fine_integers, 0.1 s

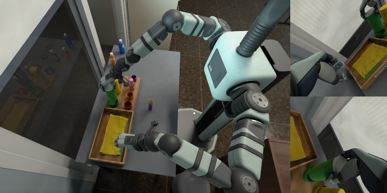R 662 -49 190, 3 -3 -100, 99 17 3, 50, tips 13 6 105, 18 67 106, 4 68 106, -10 64 103. L 564 277 256, 13 -5 -99, -96 25 -14, 24, tips 12 -21 104, 17 -58 105, 3 -58 105, -10 -58 102. Base. Camera 500 461 971, -5 -50 -87, -100 7 1
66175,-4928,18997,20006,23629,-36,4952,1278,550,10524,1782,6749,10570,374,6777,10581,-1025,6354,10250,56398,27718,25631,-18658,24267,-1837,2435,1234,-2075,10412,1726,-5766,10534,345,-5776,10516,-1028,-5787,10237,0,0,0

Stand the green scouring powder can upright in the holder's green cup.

66703,-5057,17841,19951,23554,-44,3506,1305,2497,10360,1761,5927,10480,433,5591,10336,-1024,6371,10242,56361,27706,25662,-18651,24262,-1828,2487,1285,-2003,10467,1735,-5824,10519,340,-5854,10580,-1025,-5733,10192,2,0,1
